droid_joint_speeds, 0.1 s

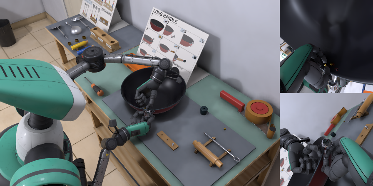R joints 20 5 -51 121 -47 -44 134, 499 128 85, 53 85 -3, 85 -53 -3, 0, tips 17 36 106, 19 55 109, 7 44 66, -10 42 59, -22 41 53. L joints 108 39 -90 73 131 -115 130, 497 131 89, -51 -78 -37, 46 -61 64, 3, tips 17 -34 106, 19 -61 108, 7 -43 74, -10 -40 66, -21 -39 60. Torso joints 109. Base. Camera 298 -659 952, 17 71 -68, 95 -30 -8

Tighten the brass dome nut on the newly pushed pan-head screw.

[0.00, 0.00, 0.00, 0.00, 0.00, 0.00, 0.00, 1.00, 0.008, 0.009, -0.004, 0.000, 0.000, 0.000, 0.000, 0.000, -0.012, 0.000, 0.000, 0.000, 0.000, 0.000, 0.000, 0.00, 0.01, 0.00, 0.00, 0.00, -0.01, 0.00, 1.00, 0.001, -0.019, 0.000, 0.000, 0.025, 0.000, 0.000, 0.000, 0.000, 0.000, 0.000, 0.000, 0.000, 0.000, 0.000, 0.000, 0.000, 0.000, 0.00]
